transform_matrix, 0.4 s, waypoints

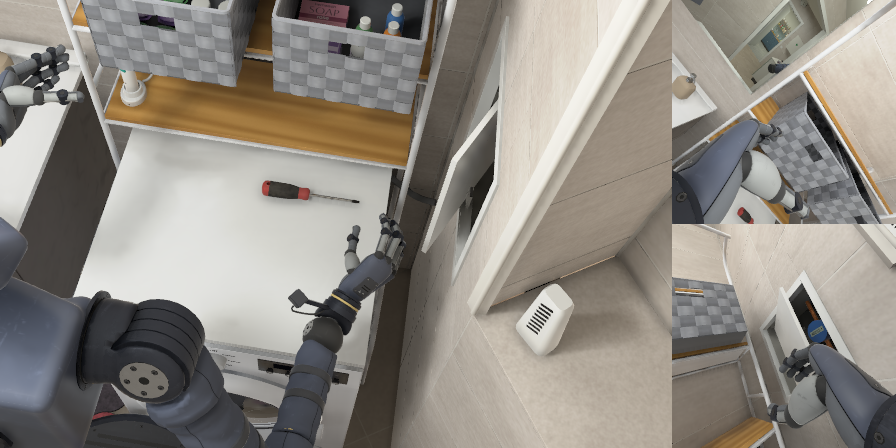R 482 -504 203, 99 8 -8, 12 -76 63, 48, tips 14 15 125, 21 78 125, 4 78 125, -12 78 122, -28 81 109. L 487 -6 510, 55 -83 -3, -81 -55 20, 96, tips 15 12 123, 21 -106 124, 4 -106 125, -13 -107 122, -28 -104 102. Camera -220 -476 1442, 49 3 -87, 15 -99 6
right matrix: 0.008 0.116 0.993 0.482 0.639 -0.765 0.084 -0.504 0.769 0.634 -0.080 0.203; gripper: 0.048; thumb: 0.014 0.015 0.125; index: 0.021 0.078 0.125; middle: 0.004 0.078 0.125; ring: -0.012 0.078 0.122; little: -0.028 0.081 0.109
left matrix: 0.187 -0.813 0.551 0.487 0.083 -0.546 -0.834 -0.006 0.979 0.201 -0.034 0.510; gripper: 0.096; thumb: 0.015 0.012 0.123; index: 0.021 -0.106 0.124; middle: 0.004 -0.106 0.125; ring: -0.013 -0.107 0.122; little: -0.028 -0.104 0.102

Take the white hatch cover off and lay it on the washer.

right matrix: -0.106 -0.212 0.971 0.462 0.452 -0.881 -0.143 -0.537 0.886 0.423 0.189 0.229; thumb: 0.015 0.015 0.124; ring: -0.012 0.079 0.122
left matrix: 0.187 -0.813 0.551 0.488 0.082 -0.546 -0.833 -0.006 0.979 0.201 -0.035 0.510
